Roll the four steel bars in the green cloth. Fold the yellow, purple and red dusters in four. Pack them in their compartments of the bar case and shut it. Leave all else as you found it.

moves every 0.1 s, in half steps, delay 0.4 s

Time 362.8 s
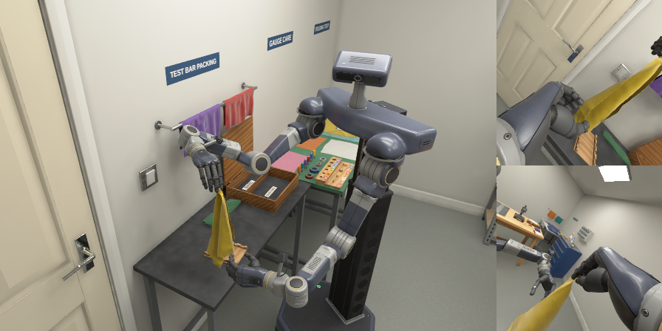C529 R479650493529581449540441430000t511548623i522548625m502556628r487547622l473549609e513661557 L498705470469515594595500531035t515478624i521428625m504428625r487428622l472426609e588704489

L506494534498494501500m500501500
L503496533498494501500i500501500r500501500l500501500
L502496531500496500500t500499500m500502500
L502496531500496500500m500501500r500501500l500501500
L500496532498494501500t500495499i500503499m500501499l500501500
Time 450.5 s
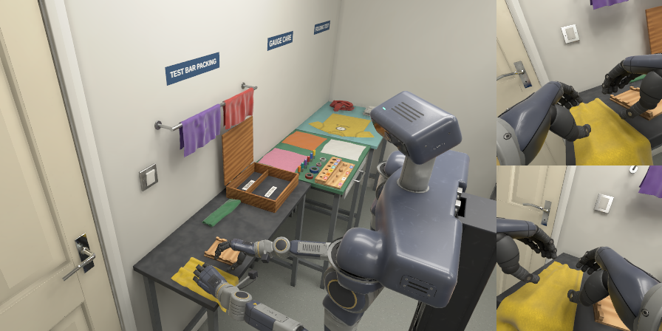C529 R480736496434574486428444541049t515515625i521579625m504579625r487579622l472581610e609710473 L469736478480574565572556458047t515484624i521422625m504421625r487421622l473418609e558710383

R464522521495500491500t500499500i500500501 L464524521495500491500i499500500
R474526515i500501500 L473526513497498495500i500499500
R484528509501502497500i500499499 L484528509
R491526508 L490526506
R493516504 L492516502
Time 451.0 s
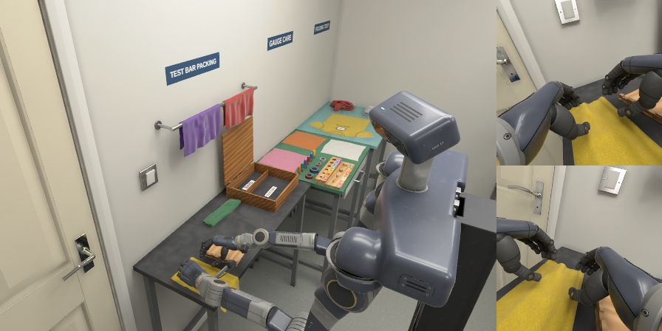C529 R465742505442579480423455544042t515519624i521577626m504576625r487577622l472579610e590705481 L454742486488579560577545455042t515481624i521424625m504423625r487423622l473421609e543706397

R494504506 L493504504
R493502504 L492502507
R488502507t498498500 L489500509
R484502509 L484500509t498502500
R484502509t497497500 L483500510
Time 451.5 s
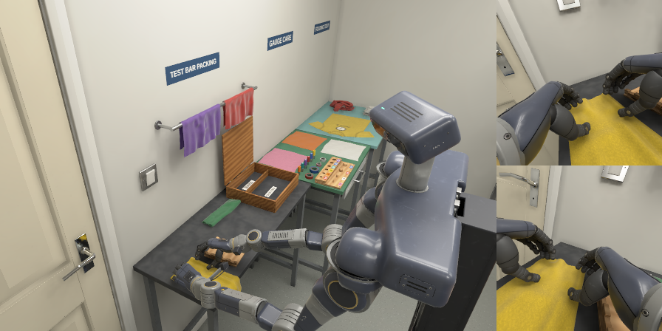C529 R460748507444580480422456545042t517519624i521576625m504576625r487577622l472579610e582701486 L449748488489580559578544455043t516482624i521423625m504423625r487423622l473421609e536703401

R486502508 L483500510
R486502508t496497500 L483500510t498503501
R486502508t496496500 L484502509t497503501
R487502505t495496500 L486502508
R491502505 L490502506
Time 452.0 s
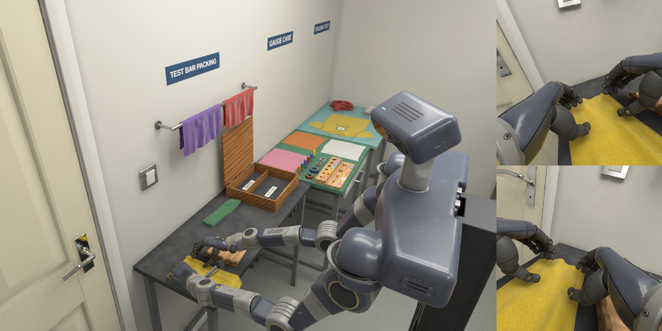C529 R456748510444580480422456545042t517519624i521576625m504576625r487577622l472579610e577697487 L445748491489580559578544455043t516482624i521423625m504423625r487423622l473421609e531700404

R495502503t495497501 L493502504
R498502501
Rt496497501 L502502499t496503500
hold
hold
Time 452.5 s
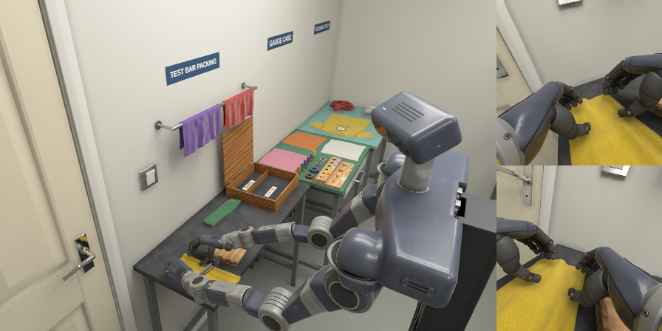C529 R452748512444580480422456545043t516518624i521576625m504576625r487577622l472579610e569692487 L441748494489580559578544455044t516482625i521423625m504423625r487423622l473421609e526695409

R510494497501500502500t496496500i500501500m500501500 L503492494501500502500t496504499
R515484494503498505500t496495499i500502500r500501500l500501500 L507480489503500505500t496505499i500499500m500499500r500499500l500499500
R520474491504498507500t497495499m500501500 L514470485504500507500
R527466487505500509500t500497499m500501500 L523466484505500509500t501501500i500499500l500499500
R536468479506500510500t503501500 L534470480506500510500t502499500m500499500r500499500
R544474472506500510500i500501500m500501500r500501500l500501500 L544474476506502510500t503498500i500499500m500499500l500499500
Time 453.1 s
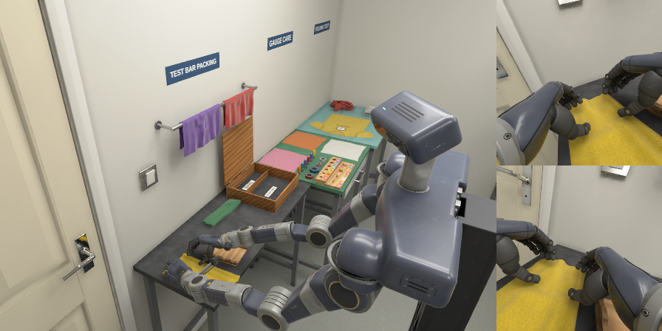C529 R452747513444580481422456545044t514517625i521576625m504576625r487577622l472579610e569692487 L441747494489580559578544455044t514483625i521423625m504423625r487423622l473421609e526695408

R552478470506500510500m500501500 L550478471506500510500
R555480468504500511500i500501500m500501500r500501500l500501500 L553482469506500510500t501500500i500499500m500499500r500499500l500498500
R560484465504500511500t501500500m500501500r500501500 L559486466506500510500i500499500
R562486464506498510500i500501500m500501500r500501500l500501500 L562486464506500510500i500499500m500499500r500498500
R564488462507498512500r500501500 L566490461506502510500i500499500m500499500r500499500
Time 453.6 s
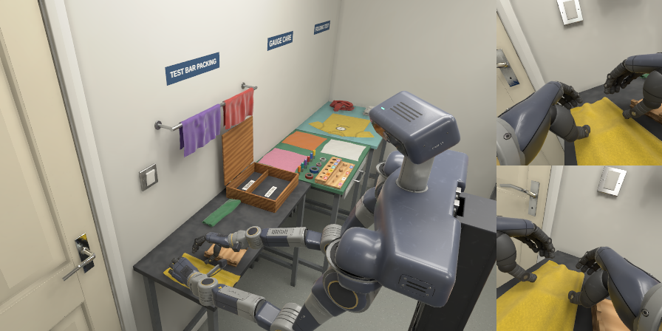C529 R459741509438577484426448543049t514514624i521578625m504578625r487578622l472580610e583701485 L447740489483576562574552457049t514486624i521422625m504422625r487421622l473420609e536703400

R564490462507500512500t500499500i500502500m500501500r500501500l500502500 L565492464508502509500t500501500i500499500m500499500r500499500l500499500
R561496462506500510500r500501500 L560496465509500511500i500499500m500499500
R558498464506500510500t500498500m500502500r500502500 L559498466507500512500t500502500i500498500m500499500r500499500l500499500
R557502467507498512500 L557502467507500512500m500499500
R556506469507498512500t500499500m500501500r500501500 L555504468507500512500i500499500
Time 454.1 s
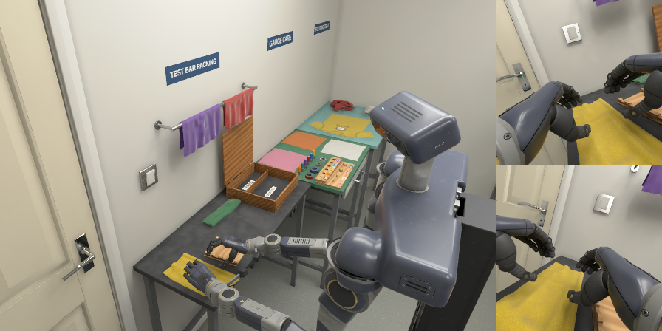C529 R474737500430570488432438539050t515514624i521579625m504579625r487580622l472582610e602709475 L463737480475571566568561460050t515485624i521421625m504421625r487420622l473418610e553709387

R549508473507500512500t500499500i500501500m500501500r500501500l500501500 L550508471507500512500i500499500m500499500r500499500l500499500
R541508478506502510500 L541508476506500510500
R537510480505500509500 L534508480505500509500
R535510481505500509500t500499500i500501500 L533510481505500509500t500501500m500499500r500499500
R533514478506500510500 L533516481506500510500
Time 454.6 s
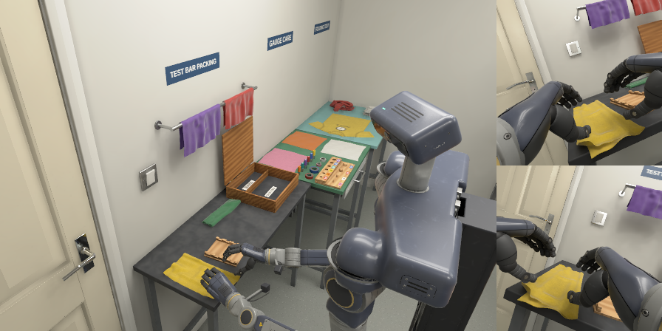C529 R492737490422563492439429534053t515513624i521580625m504581625r487582622l472583610e622710468 L480736470467562571560571465053t515487624i521419625m504419625r487419622l473417609e568709372

R533520481508500514500 L533520481508502514500
R521530485507500512500 L524530486507500512500
R509540492503500510500 L512538493505500509500
R502540499502500508500 L503540498504500507500
R502536499503498505500 L501536502503500505500
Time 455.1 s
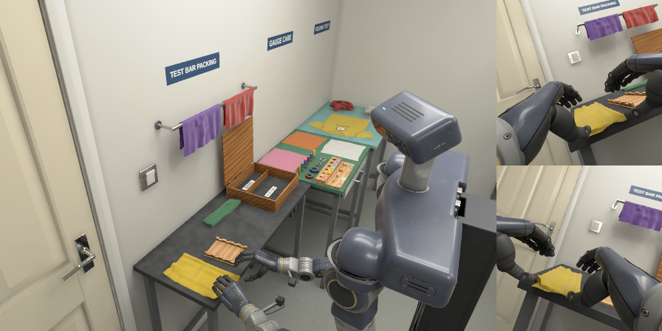C529 R500739485417556496445422531055t515512624i521582625m504582625r487582622l472584610e628709464 L488739465462556574554578468055t515488624i521418625m504418625r487418622l473416609e573708368

R503522501 L503522501
R504508500501500502500
R503500498 L503500498
hold
hold
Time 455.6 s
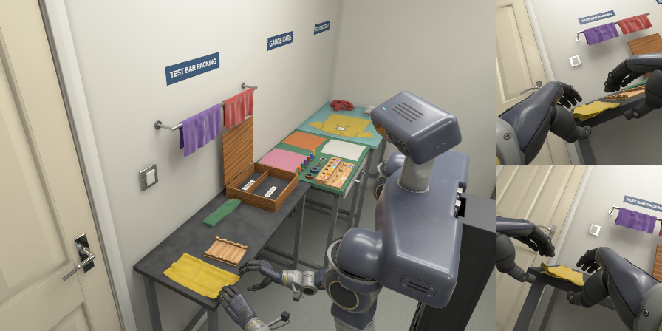C529 R503749483413549498452416527055t515512624i521582625m504582625r487582622l472584610e624709462 L491748463458549576547584472055t515488624i521418625m504418625r487418622l473416609e571709370

hold
hold
R498498504 L497500502
R492500507499500498500 L491500505
R489500509 L491500508
R489500509 L491500508
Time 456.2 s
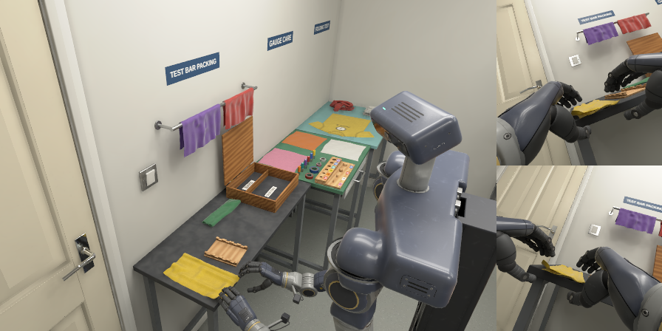C529 R503750483412548498453416527055t515512624i521582625m504582625r487582622l472584610e623709462 L491749463458549576547584472055t515488624i521418625m504418625r487418622l473416609e571709371

R491500508 L492500507502502499500
R492500507 L491502505
R492500507499500498500 L491502505500500500500
R491500508 L490500506
R491502508t500501500i500499500e484500493 L490500506499500498500m500501500e492502510
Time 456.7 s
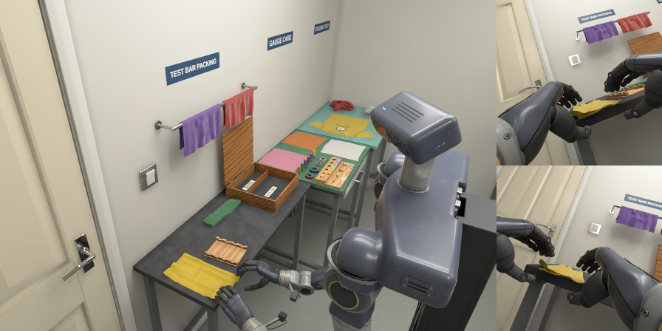C529 R500750485413549498452417527055t515512624i521582625m504582625r487582622l472584610e621710464 L489750465458549576547584472055t515488624i521418625m504418625r487418622l473416609e569709372

R489502509499500498500e464492463 L484500509
R480504517e443488450 L478500513499500498500
R467504519499500498500t500502500i500498500m500498500r500498500l501499500e434494455 L478504513498500497500t500498500i500502500m500502500r500502500l500501500
R467494522t500505500i500497500l501498500e438492465 L479498512t501494500i500503500m500501500l500503500
R481490518t500502500i500498500l500500499e457492474 L484494509t500498500i500502500m500502500l499500500
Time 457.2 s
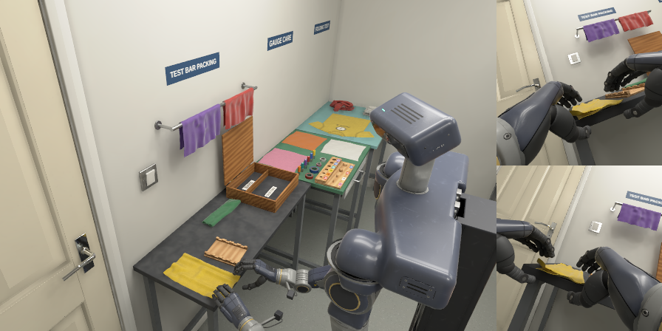C529 R498750487414550497451418528055t515512624i521581625m504582625r487582622l472584610e618710463 L485750467459549577548583472055t515488624i521418625m504419625r487418622l473416609e565710375

R495488508t500503500i500498500r500497500l500497500e480494482 L493486504t500497500i500502500r500503500l500503500
R501484502t501510499i500495500m500496499r500495500l500495500e497496488 L500484500t500491499i500505499m500504499r500505500l500505500
R503484501t500503500i500497500m500495500 L502482499t500493500i500504500m500502500r500506500l500507500
R501486502t500505500i500497500m500498500r500494500l500494500 L500484500t500493500i500503500m500502500r500505500l500505500
R498488504t500506499i500497500m500498500r500495500l500495500 L495486503t500494499i500502500m500502500r500504500l500504500
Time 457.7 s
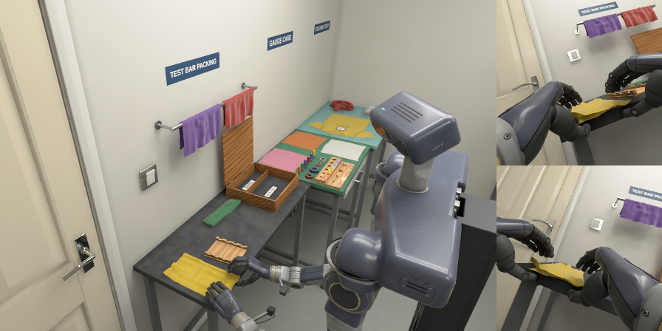C529 R492750491414551497450418528049t515515624i521579625m504580625r487580622l473583609e607708455 L480750470460551576550582471049t515485624i521421625m504420625r487420622l472417610e562710378

R494490506r500496500l500496500 L493490504t500493499i500502500m500503500r500503500l500503500
R491492505t500508499i500497500m500498500r500498500l500497500 L490492506i500502500r500503500
R490494506 L486494508
R490498506501502502500t499511499r500499500e472492484 L486496508t499490499i500501500m500501500l500501500
R490502503t499512499e458486469 L486500508i500501500
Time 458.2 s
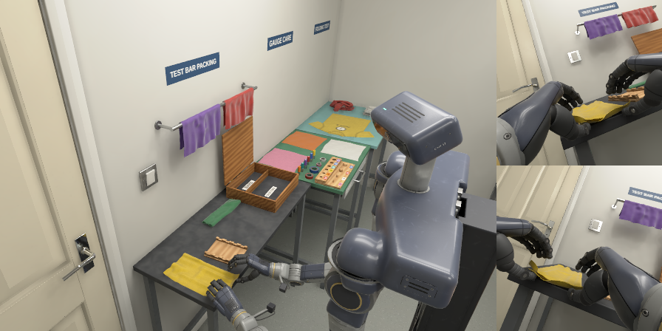C529 R492747491414552497450418528043t516517624i521573625m504576625r487572622l473574609e607708453 L480747470460551576550582471043t516483624i521426625m504424625r487427622l473425610e563710377

R491506501e464488475 L488504507t499489499
R493506500e483496494 L491506508l500501500
R494508501t498512499m500499500r500499500 L492506507i500501500m500501500r500501500
R494510501t498512499i500499500l500499500 L492508507t498489499
R494510501r500499500 L494508506l500501500
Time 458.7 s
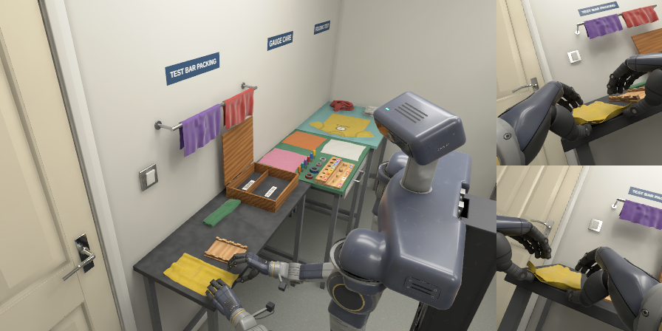C529 R491746492415552498450419529044t518514625i521571625m504574625r487570622l472572609e603707450 L480746470461552576550581471043t517485624i521428625m504426625r487430622l473427610e562710378

R494510501t498510499i500499500m500499500r500499500l500498500 L494508506t498490499i500501500m500501500r500501500
R494508501t498510499i500499500m500498500r500498500 L494508506r500501500l500501500
R496508500i500498500 L493508504t498492499i500501500m500501500r500501500l500502500
R496508500t497509499l500499500 L493508504t498492499i500501500m500501500r500501500
R494508501i500498500m500499500r500499500l500498500 L493506504i500501500m500501500r500501500
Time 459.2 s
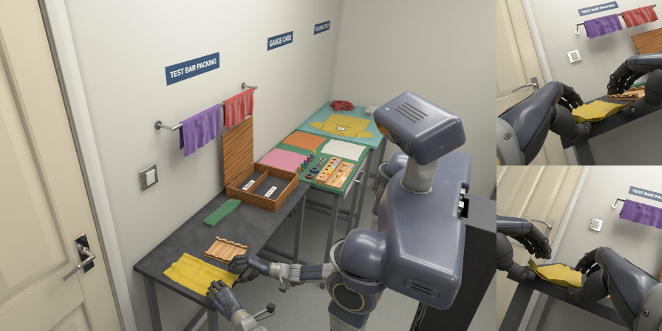C529 R492747491415552497449419529038t518519625i521570625m504573625r487569622l472572609e602706450 L480747470460552576550582471038t517481624i521429625m504427625r487430622l473428610e562710378

R494506501t497508499m500498500r500498500 Li500501500m500501500r500501500l500501500
Ri500499500l500498500 L491504505t497493499i500501500m500502500r500502500
Rt497508499i500498500m500498500r500498500 Li500501500l500501500
Rl500498500 Li500501500
Rt497508499m500499500r500499500 Li500501500l500501500
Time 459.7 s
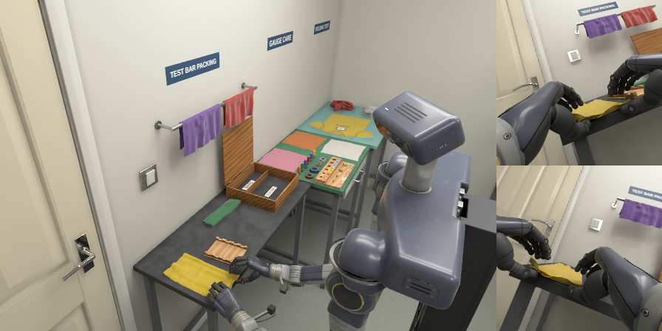C529 R492749491414552497450418529032t519523624i521568625m504571625r487567622l472569609e602706450 L481749470460551576550582471033t518477624i521430625m504429625r487432622l473430610e562710378

Ri500499500m500499500r500499500l500498500 Li500501500
Rt497509499i500499500m500498500r500498500 Lt497493499m500501500r500501500l500501500
Ri500498500 Li500501500
Rt497509498l500499500 Ll500501500
Rt497510498i500498500m500498500r500498500l500498500 Li500501500
Lm500501500r500501500l500501500
Lt497493499
Rt497510498i500499500r500499500l500499500 Li500501500
Lt497492499l500501500
